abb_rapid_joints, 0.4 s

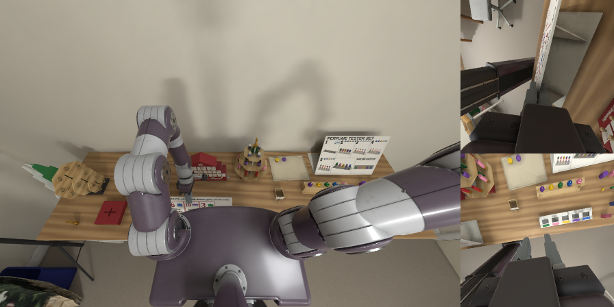R joints 78 4 30 116 31 30 -105, 180 -476 434, 26 0 -97, 0 -100 0, 30. L joints 4 41 36 105 -5 27 90, 240 208 251, -49 0 -87, 87 -1 -49, 7. Torso joints 973. Base. Head 0 57. Camera 12 -1 1036, 54 0 -84, 0 -100 0
T_ROB_R: MoveAbsJ [78.0,3.7,29.8,116.5,30.6,30.1,-104.8], vmax, fine, tool0;
T_ROB_R: g_MoveTo 29.8;
T_ROB_L: MoveAbsJ [3.7,41.1,35.9,105.5,-4.5,27.0,90.1], vmax, fine, tool0;
T_ROB_L: g_MoveTo 7.1;
Set_torso [973.0];
Set_base [0.0,0.0,0.0];
Set_head [-0.1,57.0];

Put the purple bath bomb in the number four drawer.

T_ROB_R: MoveAbsJ [78.1,3.8,29.8,116.4,30.6,30.2,-104.9], vmax, fine, tool0;
T_ROB_L: MoveAbsJ [-7.8,41.2,35.8,105.0,7.8,27.6,89.3], vmax, fine, tool0;
T_ROB_L: g_MoveTo 0.0;
Set_base [0.0,-0.1,0.0];
